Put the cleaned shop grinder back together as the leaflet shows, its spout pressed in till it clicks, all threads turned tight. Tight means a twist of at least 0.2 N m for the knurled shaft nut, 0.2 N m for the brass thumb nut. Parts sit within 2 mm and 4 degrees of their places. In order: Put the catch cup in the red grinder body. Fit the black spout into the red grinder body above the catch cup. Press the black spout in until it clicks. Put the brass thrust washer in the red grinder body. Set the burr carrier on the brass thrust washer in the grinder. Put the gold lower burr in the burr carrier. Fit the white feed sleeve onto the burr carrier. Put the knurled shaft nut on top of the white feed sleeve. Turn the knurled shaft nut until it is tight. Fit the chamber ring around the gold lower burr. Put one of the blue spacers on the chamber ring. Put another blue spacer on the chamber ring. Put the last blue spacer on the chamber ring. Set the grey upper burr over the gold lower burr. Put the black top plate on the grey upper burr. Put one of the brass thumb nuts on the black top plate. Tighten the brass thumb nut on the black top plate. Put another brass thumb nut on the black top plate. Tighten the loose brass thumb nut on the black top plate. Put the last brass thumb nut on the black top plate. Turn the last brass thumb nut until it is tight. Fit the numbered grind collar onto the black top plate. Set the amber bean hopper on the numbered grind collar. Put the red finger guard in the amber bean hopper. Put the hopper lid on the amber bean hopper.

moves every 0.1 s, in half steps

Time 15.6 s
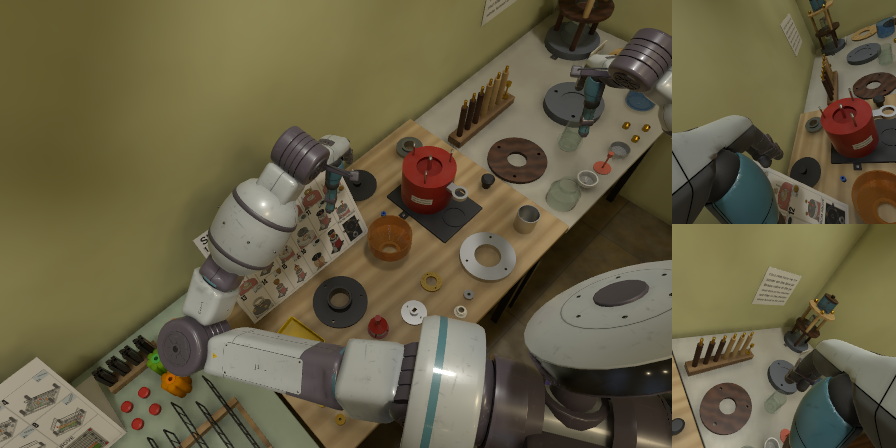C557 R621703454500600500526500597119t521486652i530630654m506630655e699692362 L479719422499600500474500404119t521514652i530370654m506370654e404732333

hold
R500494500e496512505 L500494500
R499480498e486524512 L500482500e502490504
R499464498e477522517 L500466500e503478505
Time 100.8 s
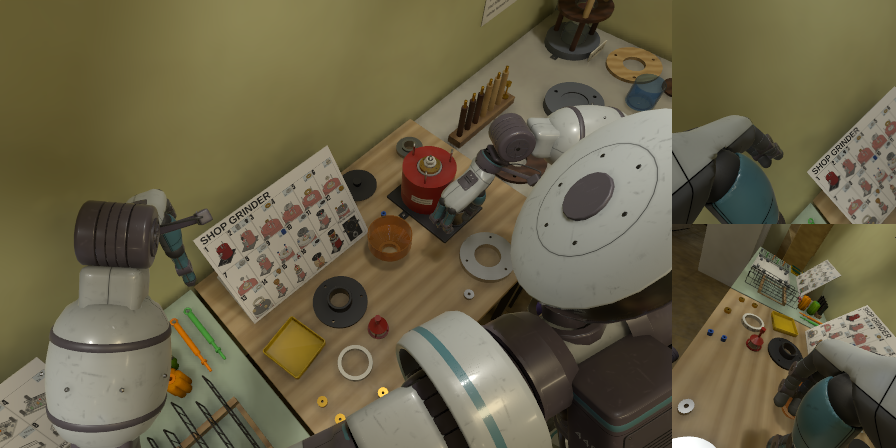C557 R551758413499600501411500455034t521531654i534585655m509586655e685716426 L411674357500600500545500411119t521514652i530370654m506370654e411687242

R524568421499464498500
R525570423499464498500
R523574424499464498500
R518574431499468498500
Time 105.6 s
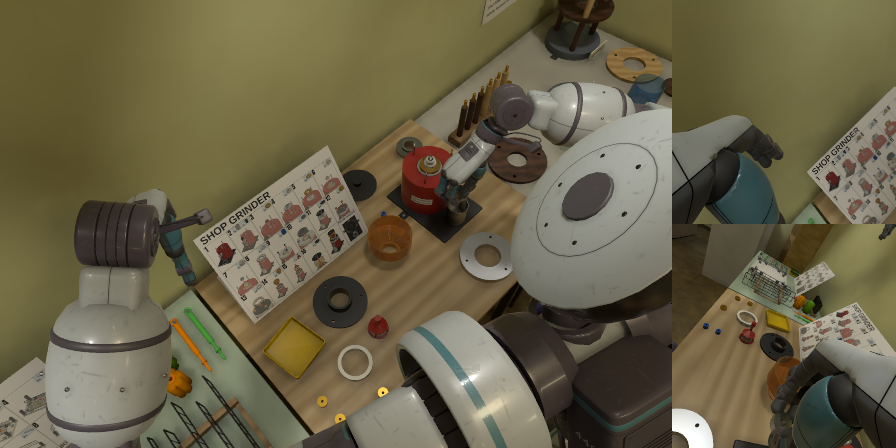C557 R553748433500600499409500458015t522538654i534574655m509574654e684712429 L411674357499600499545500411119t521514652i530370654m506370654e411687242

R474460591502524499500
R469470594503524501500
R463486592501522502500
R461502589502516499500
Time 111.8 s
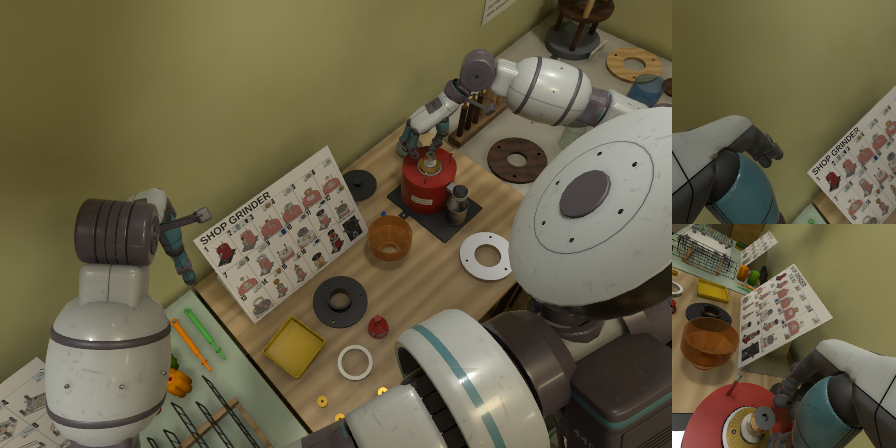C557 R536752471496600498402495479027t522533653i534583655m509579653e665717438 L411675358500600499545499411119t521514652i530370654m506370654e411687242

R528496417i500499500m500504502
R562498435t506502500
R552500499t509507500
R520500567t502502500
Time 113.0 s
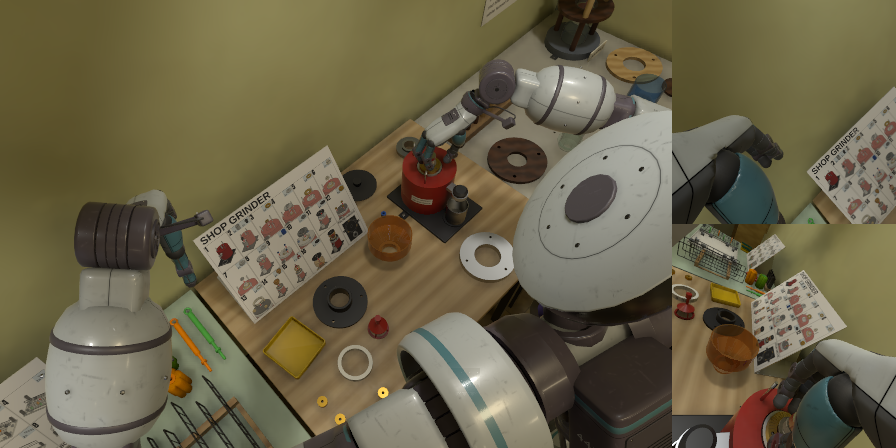C557 R544751462495600500402495479033t522533653i534583655m510591656e676715433 L412674356499600500545500411119t521514652i530370654m506370654e411687242

R470504591e447502528
R440506573m499489498
R450504504m500497500
R481498435
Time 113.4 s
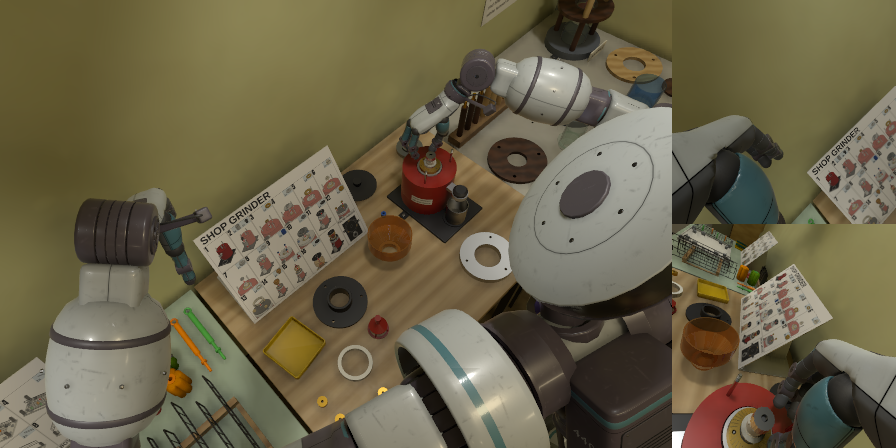C557 R535751469496600499402496479028t521533654i534583655m509581654e665716438 L411675358500600499545499411119t521514652i530370654m506370654e411687242

R529498419m500505501
R562498435m500502500
R552498499t509507499
R519500569t502502499e496492505
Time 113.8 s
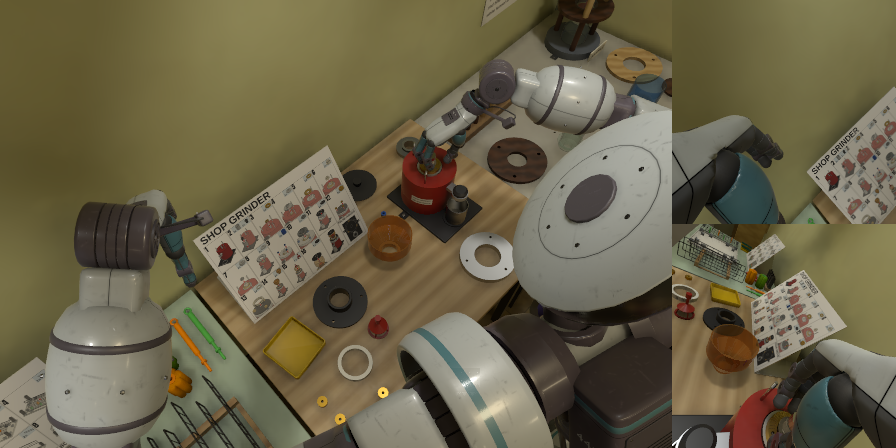C557 R544751460495600500402495479031t522533654i534583655m510587655e676715433 L412674357500600500545500411119t521514652i530370654m506370654e411687242

R470504591m499496499e447502528
R440506573t499499500m499489497
R450504504
R481498435m500501500
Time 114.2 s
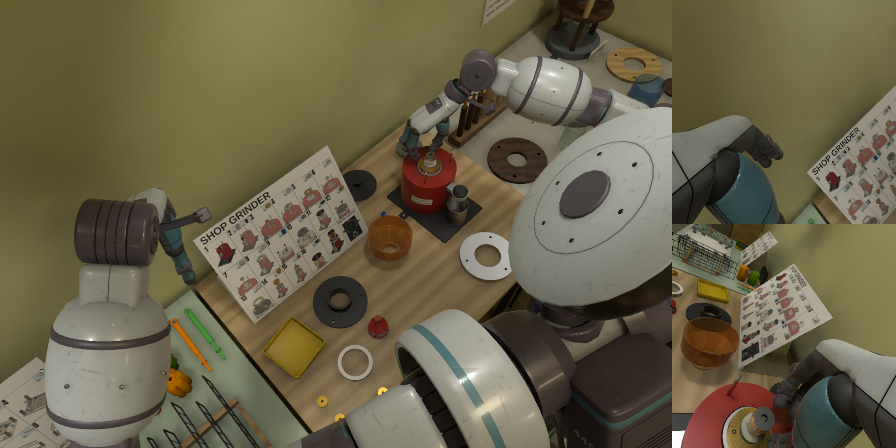C557 R535751469496600499402496479028t521533653i534583655m509581653e665716438 L411675358500600499545499411119t521514652i530370654m506370654e411687242

R528496417
R561498436m500502501
R550500500t508507500
R519500569t502502500e497492504
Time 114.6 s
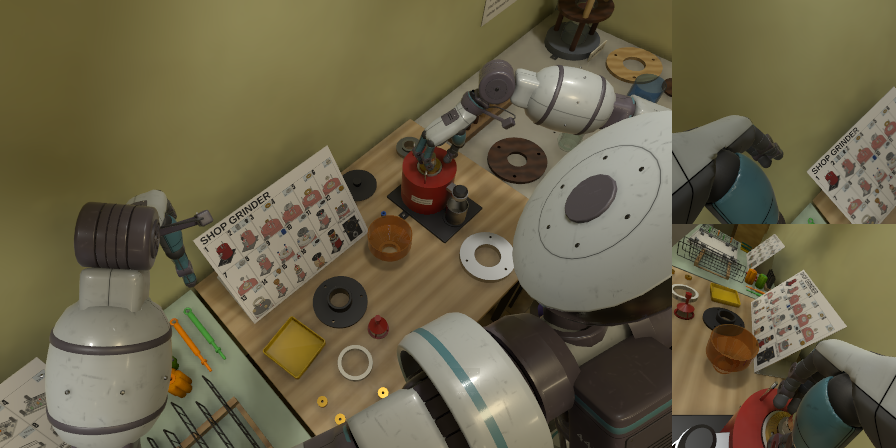C557 R544751462495600500402495479033t522533653i534583655m511591656e676715433 L412674356499600500545500411119t521514652i530370654m506370654e411687242

R471504590t500501500m499497499e449502527
R441506572m498489497
R450504504m499496499
R479498436
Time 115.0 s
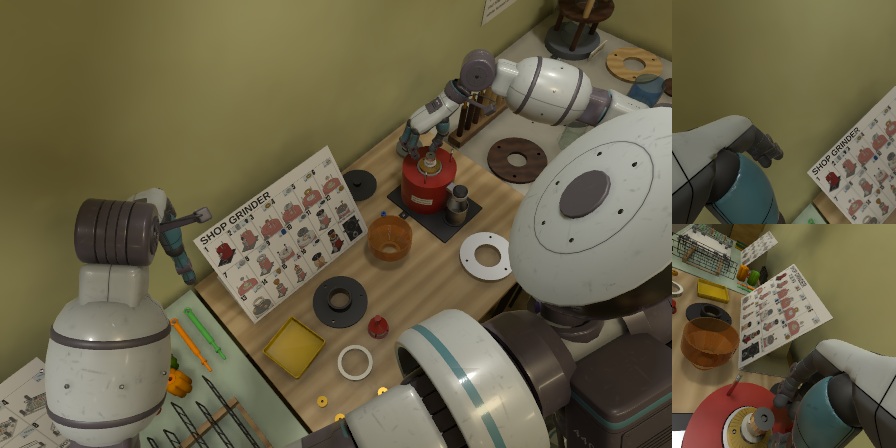C557 R535751469496600499402496479028t521533653i534583655m509581654e665716438 L411675358500600499545499411119t521514652i530370654m506370654e411687242

R526496418m500504502
R562498435
R552500499t509507500
R523500560t502502500e501490502
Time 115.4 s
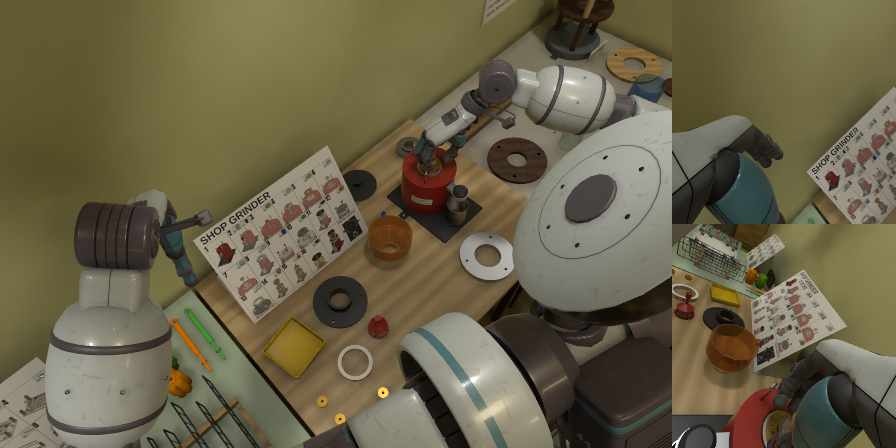C557 R544751462495600500402495479033t522533653i534583655m510591657e676715433 L412674356499600500545500411119t521514652i530370654m506370654e411687242

R486502551
R470504512m499488497
R478502493m499492497
Rm500498499
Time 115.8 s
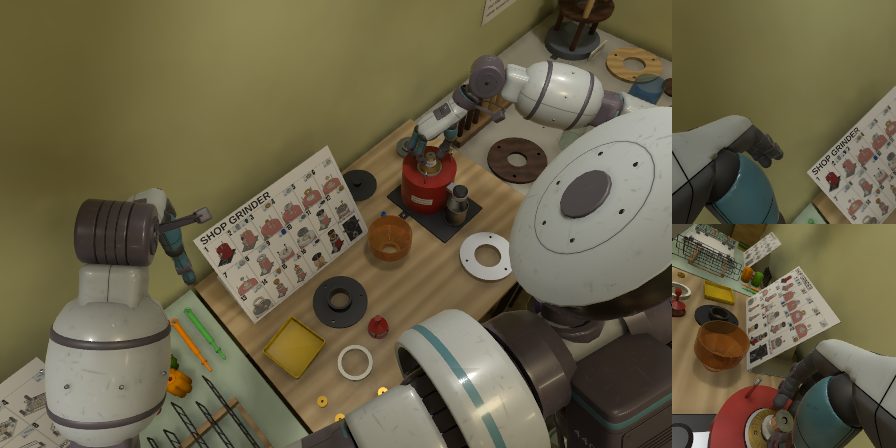C557 R540751466496600499402496479028t522533653i534583655m509581654e671715436 L411675358500600499545500411119t521514652i530370654m506370654e411687242

Rm500501500
hold
R498502501
hold
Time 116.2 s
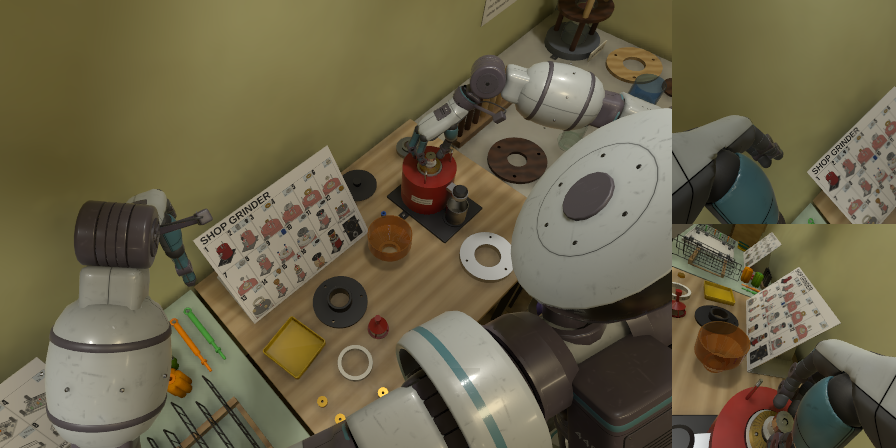C557 R540751465496600499402496479029t522533653i534583655m509582654e671715436 L411674357499600500545500411119t521514652i530370654m506370654e411687242

R497500506
R485500540
R470500562
R471500509
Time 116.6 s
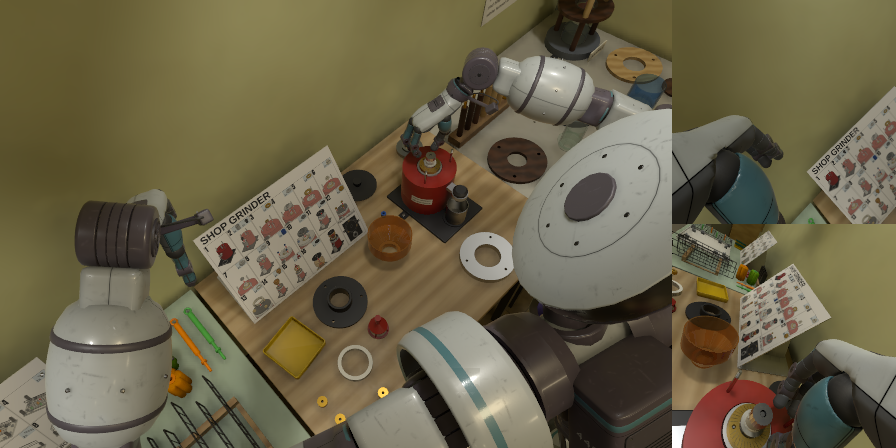C557 R537751472495600499402495479029t522533653i534583655m509582654e665716438 L412674357499600500545500411119t521514652i530370654m506370654e411687242

R488502440e513498495
R529500419e554488478
R563498432e575482466
R554498494t510507499
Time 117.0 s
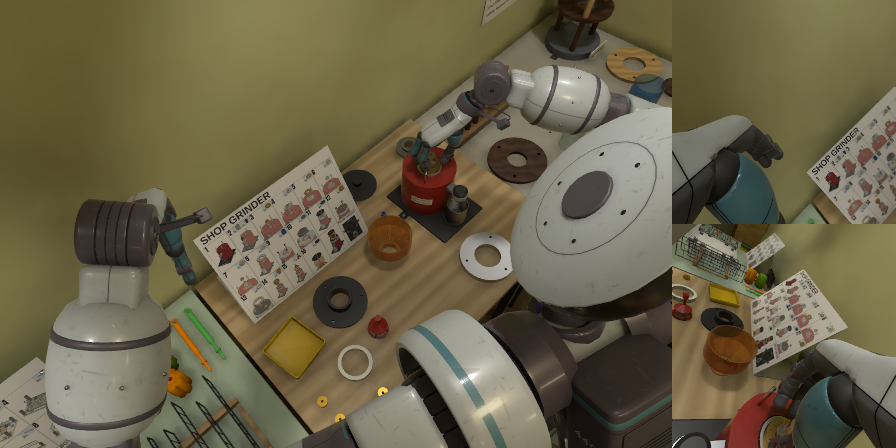C557 R543751459496600500402496479030t521532654i534583655m509583654e674714434 L412674357500600500545500411119t521514652i530370654m506370654e411687242

R522500566t503502499
R471504590t500501500
R439506576t499500500m498488497
R448504510
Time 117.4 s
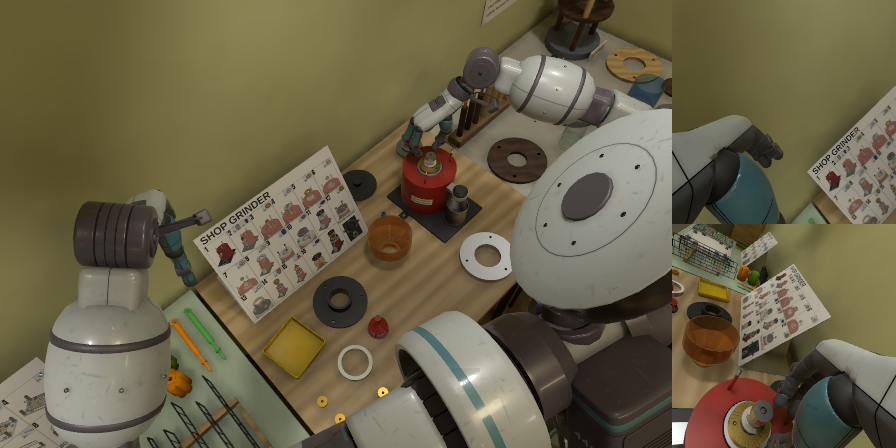C557 R536751472496600498402495478026t522533653i534583655m510577652e666716438 L411675358500600499545500411119t521514652i530370654m506370654e411687242

R481500435m499500500e506498499
R528498417m500505502e552488479
R562498433e575482466
R552500495t511506501
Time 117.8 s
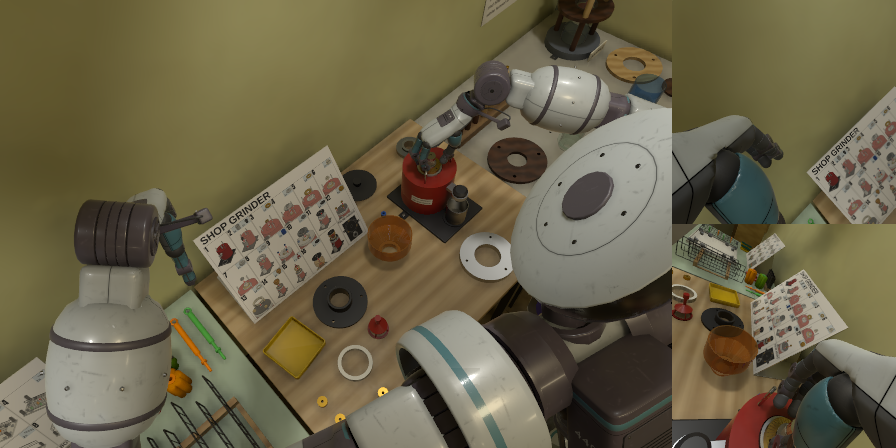C557 R543751459496600500402496479030t521532653i534583655m509583655e674714434 L412674357500600500545500411119t521514652i530370654m506370654e411687242

R523500560t503502500
R489504551t500501500m499497499
R469504519499500498500t499500500m497489497
R478504496502486499500m498490497
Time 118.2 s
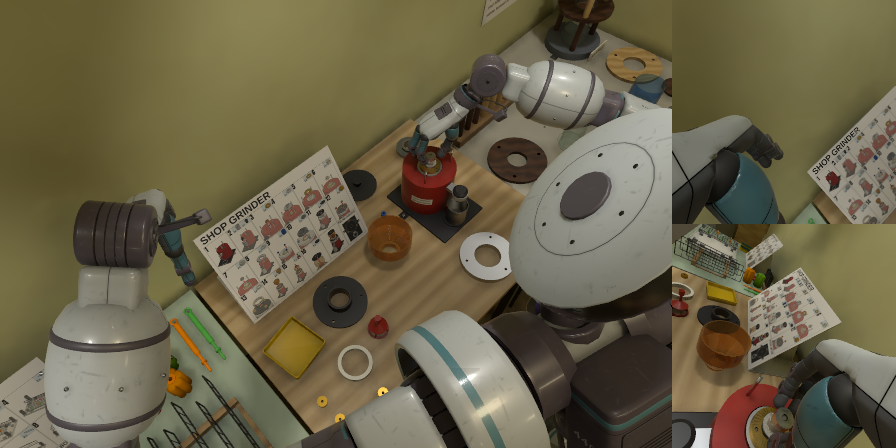C557 R540752466496600499403496476029t522533653i534583655m509583654e671715436 L411675358500600499545500411119t521514652i530370654m506370654e411687242

R494498494503474501500t500501500i500497499m500497499
R503496496501480502500t500505500i500494500m500497501
R502498499500492500500m501497501
Rt500505500i500495500m500496500
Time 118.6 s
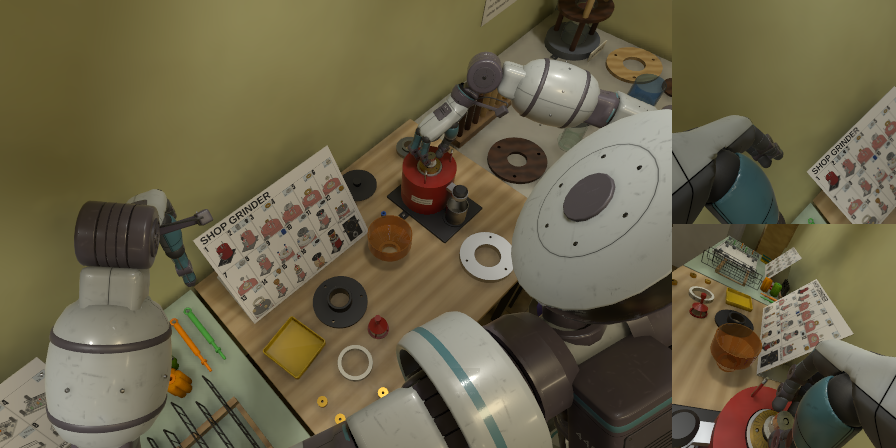C557 R540751465495600500406495465021t522537653i534577655m509580655e668716437 L411674357499600500545500411119t521514652i530370654m506370654e411687242

Rt500505500i500494500m500500499
Rt499500500i500494500
Rt500506498i499497499m500496499
Rt501520493i498491496m499489496
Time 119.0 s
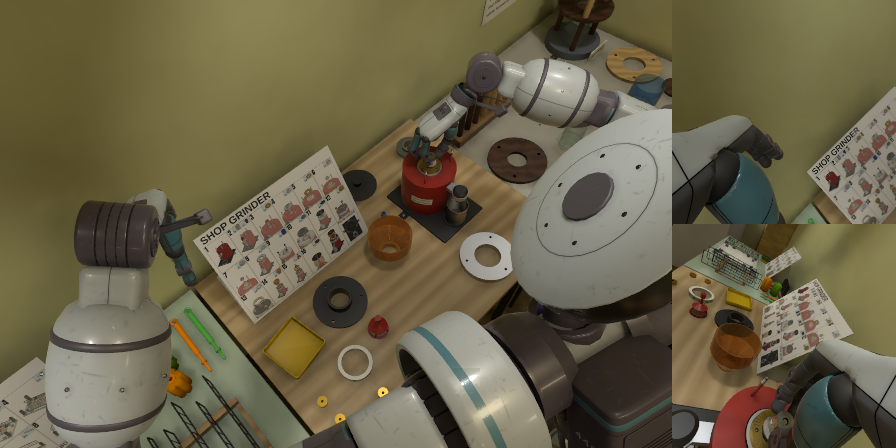C557 R540751465495600499406496465017t522539653i534575655m509579654e668716437 L411674357500600500545500411119t521514652i530370654m506370654e411687242

Rt503532488i497486494m499484494
R498500501500502500500t502525491i498488495m499488495
R498500501500504500500
R498500501500504500500t502528490i498487495m500486495
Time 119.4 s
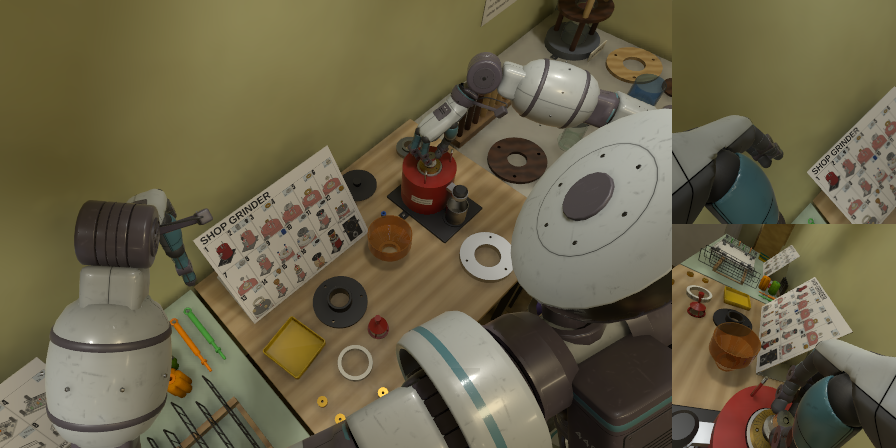C557 R540751465496600499406496467015t522541653i534574654m508578654e668716437 L411674357499600500545500411119t521514652i530370654m506370654e411687242

R498498501500508500500t503532488i497485495m500485494
R498498501500516500500t503535486i497483494m499483493
R500500500498524501500
R500500500498528501500
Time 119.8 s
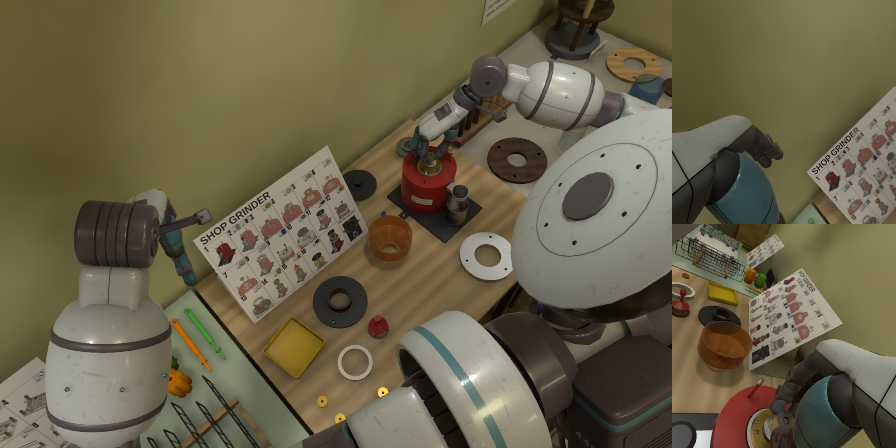C557 R541751465496600499402496480013t520541653i535573654m508577654e671716436 L411674357500600500545500411119t521514652i530370654m506370654e411687242

R498500501500528500500t505534486i496485494e520488494
R498498501500528500500
R498498501498528501500
R498498501498528501500t509534486
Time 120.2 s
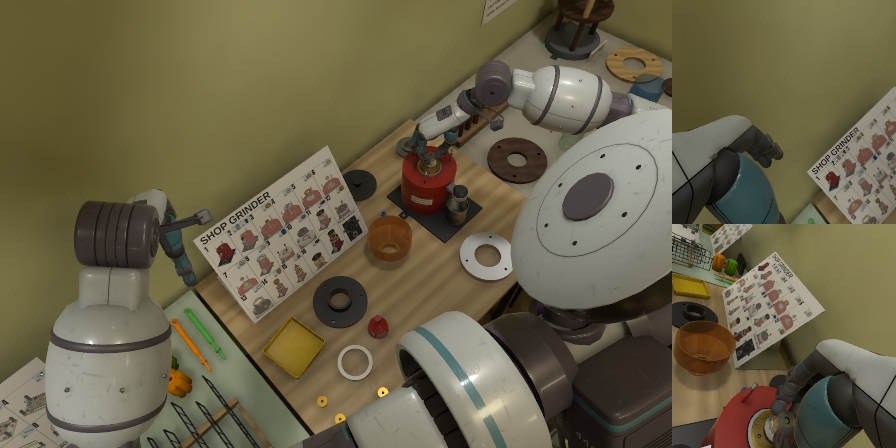C557 R540751465496600499400496501013t517541652i534572654m508578654e675714434 L411674357500600500545500411119t521514652i530370654m506370654e411687242

R499498503500528500500
R497498504500528500500
R497498504500528500500
R499498503500530500500t513534485
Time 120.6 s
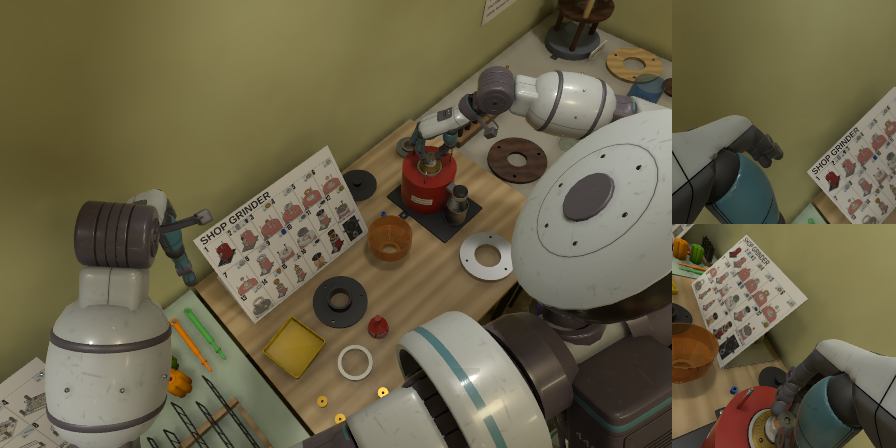C557 R540751465496600499402496518012t515541652i534571654m508578654e677714433 L411674357499600500545500411119t521514652i530370654m506370654e411687242

R500498504498528501500
R498498505500518500500t515534486m499482492
hold
hold
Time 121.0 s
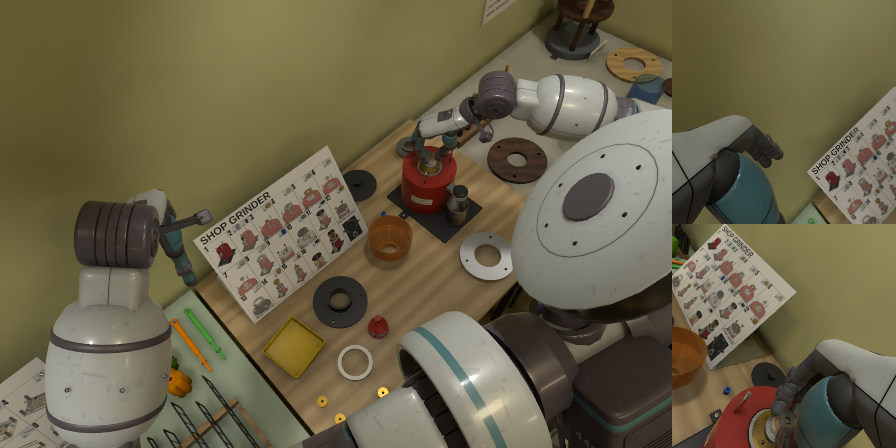C557 R540751464496600500405496530012t515542652i534571654m508578654e677714432 L411674357499600500545500411119t521514652i530370654m506370654e411687242

Rt512526491i497490496m500486494
Rt504509498i499497499m500495498
Rt500499500i500501500m500501500
R500498504500500500500
Rt501500500i500501500m500501500
R502500504500498500500t501500500i500501500m500501500
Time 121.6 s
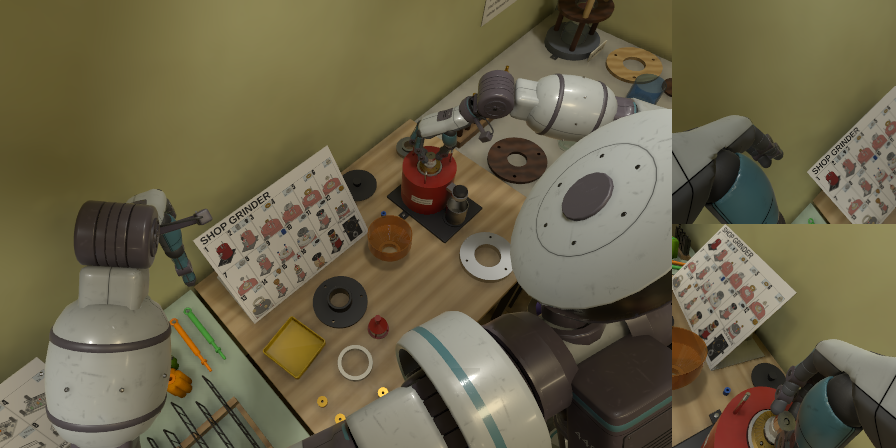C557 R540751465496600499405496530017t514539652i534572654m508580654e677714433 L411674357500600500545500411119t521514652i530370654m506370654e411687242

R502500504500496500500t501498500i500503500m500503500
R502500504500490500500t503494500i500509500m500506500
R500500504502466499500t505494500i500511500m501505500
R499500503502442499500t505496500i499510500m501502500
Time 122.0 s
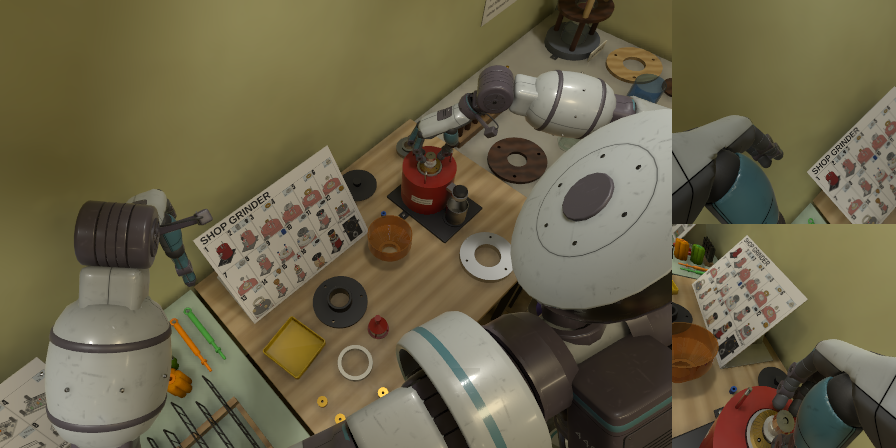C557 R540751465496600500402496517028t517534653i535581654m508585654e676714433 L411674357499600500545500411119t521514652i530370654m506370654e411687242

R501502502503432501500t504499501i499503501m501499500
R501502502503432501500m500498500
R500500500502430499500i500498500e451504524
R498500501500434500500t501502500m500498500
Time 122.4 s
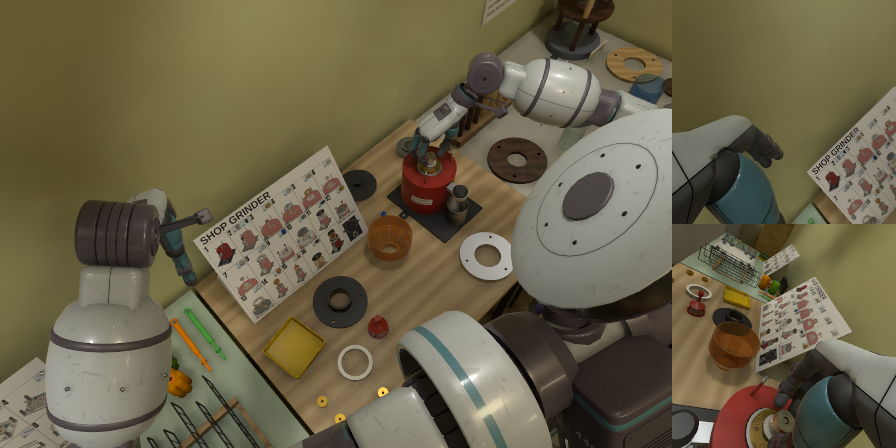C557 R540751465495600500408496461030t521533653i534583655m509583654e669715437 L411674357499600499545500411119t521514652i530370654m506370654e411687242

R498500501500458500500t501506500i500496500m500495500
Ri500496500m500495500
R500498500499496498500t500505500i500496500m500495500
Rt500499500i500495500m500495500
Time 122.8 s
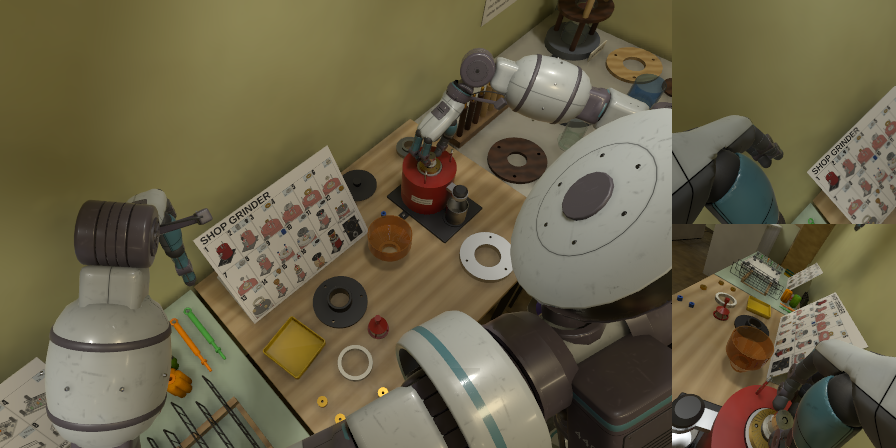C557 R540751466495600499414496449021t521537654i534579654m509578655e664716439 L411674357499600499545500411119t521514652i530370654m506370654e411687242

Rt500499500i500495500m500495500
Ri500495500m500500499
Rt501510498i499497499m500496498
Rt503526492i498492496m499490495
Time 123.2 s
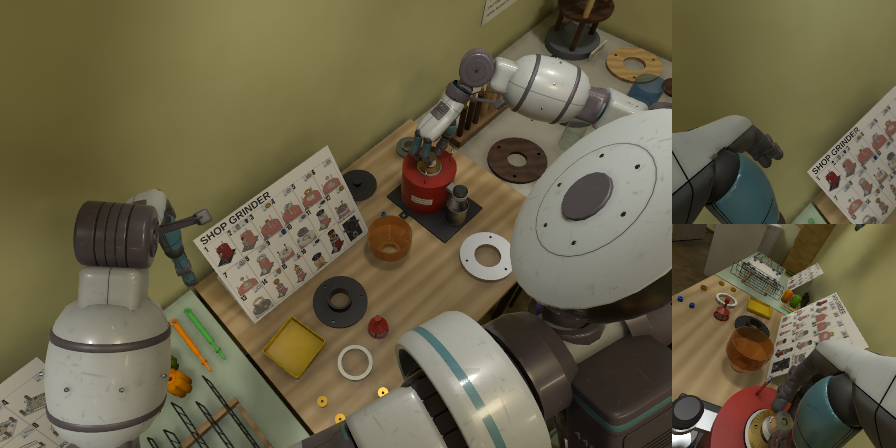C557 R540751465496600499414496449019t521536654i534576655m509576654e664716439 L411674357500600499545500411119t521514652i530370654m506370654e411687242

R503502501500502500500t503531489i498488495m499487494
R502500499500504500500
R499500498500506500500t504531488i498485495m499485493
R499500498500508500500t506534486i497484494m499483492
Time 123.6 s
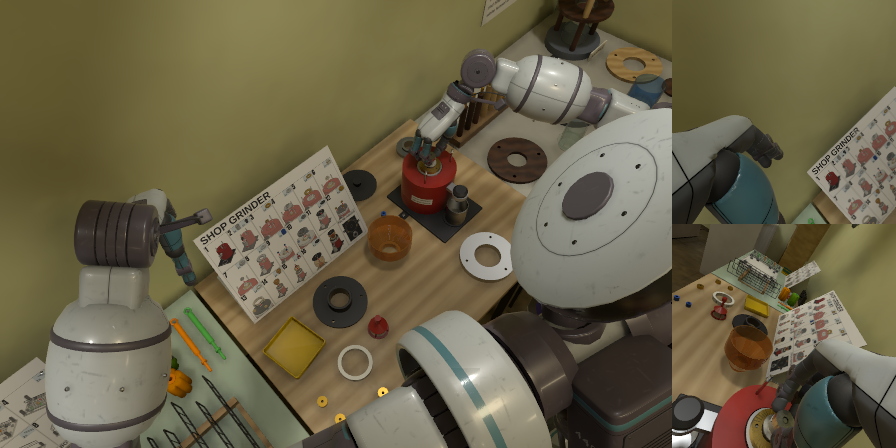C557 R540751465496600499412496452015t520540653i534575654m508576654e665716439 L411674358500600499545500411119t521514652i530370654m506370654e411687242

R499498498500516500500t507538484i497482494m499481492
R499498498500522500500
R500500500500526500500
R500500500498528501500t509538483i496484494m499481491
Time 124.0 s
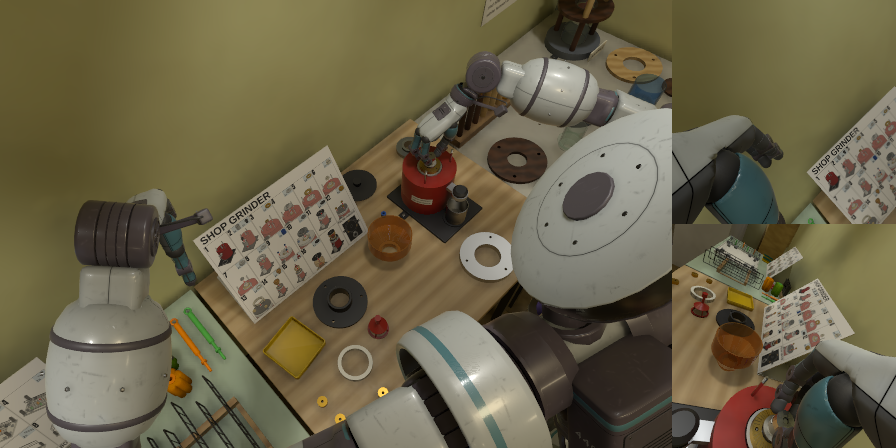C557 R540751465496600500406496467015t518540653i535574654m508576654e668715437 L411674357500600500545500411119t521514652i530370654m506370654e411687242

R500500500498528501500
R500500500500526500500
R498500501500526500500e520488494
R498498501500526500500
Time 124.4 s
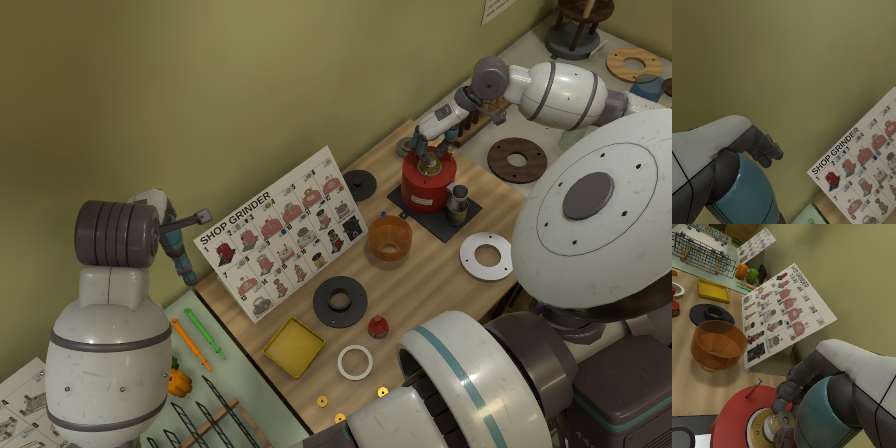C557 R540751465496600500401496486013t516541652i534574654m507575654e672714435 L411674358500600499545500411119t521514652i530370654m506370654e411687242

R498498501498528501500
R497498499498528501500t513537484i496483493
R497498499500526500500
R497498499500526500500
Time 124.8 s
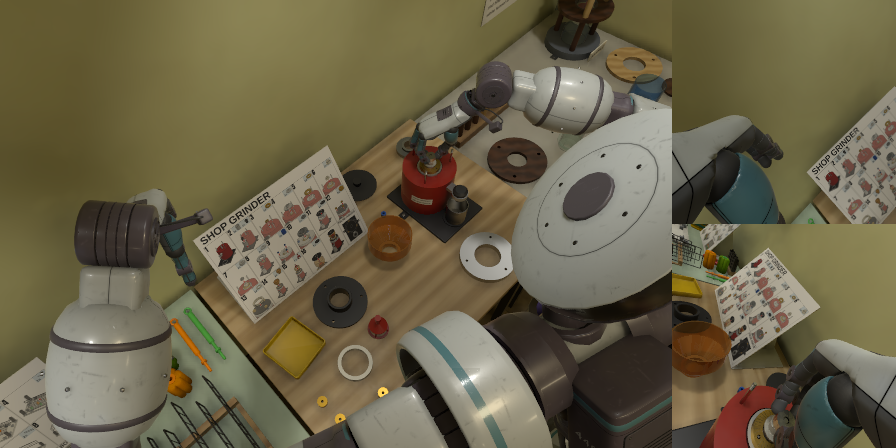C557 R540751465496600499400496503012t517541652i534573654m507575654e675713434 L411674357499600500545500411119t521514652i530370654m506370654e411687242

R498498501500526500500
R498498501500526500500
R499498503500528500500
R499498503500526500500t516537484i497486494m501480490
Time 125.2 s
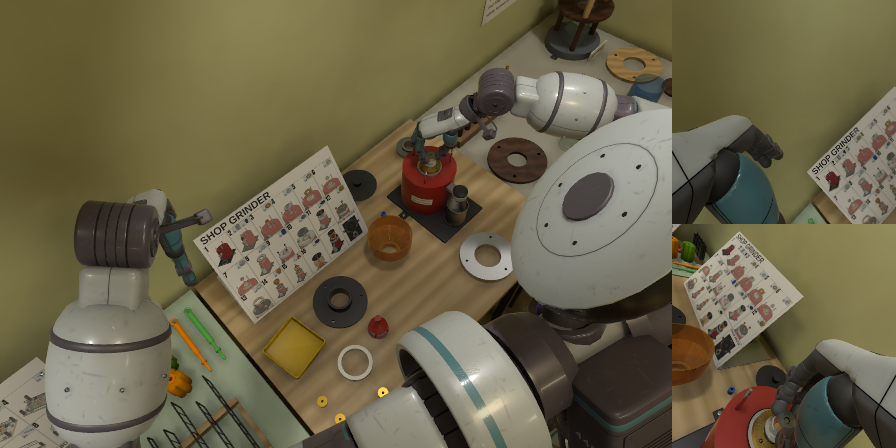C557 R540751465496600500403496524012t514542652i534572653m507576654e677713433 L411674357500600500545500411119t521514652i530370654m506370654e411687242

R499498503500518500500
hold
hold
Rt518537484m497478490
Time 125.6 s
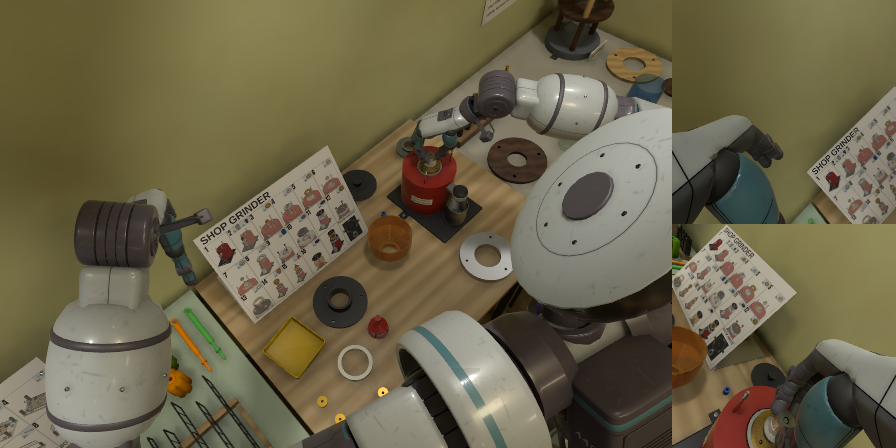C557 R540751465495600500404496529012t515542652i535572653m510577654e678713433 L411674357500600499545500411119t521514652i530370654m506370654e411687242

Rt514528490i497489496m498483493
Rt505510498i499496499m500494498
R499498503t500499500i500501500m501500500
Rm501500500
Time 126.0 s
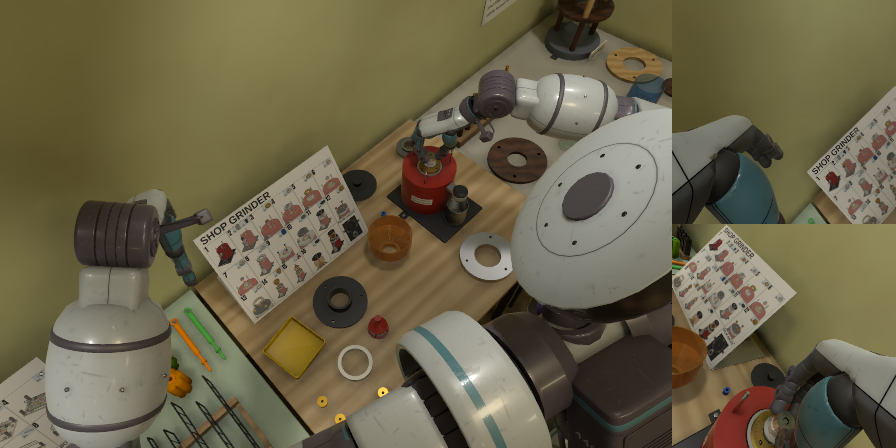C557 R540751465495600500404496529014t514540652i535572654m510578655e678713433 L411674357499600499545500411119t521514652i530370654m506370654e411687242

Rt501500500i500501500m501501500
Rt501500500i500501500
Rt501498499i500503499m500503499
Rt503494500i500508500m499507499
Rt506493500i500510500
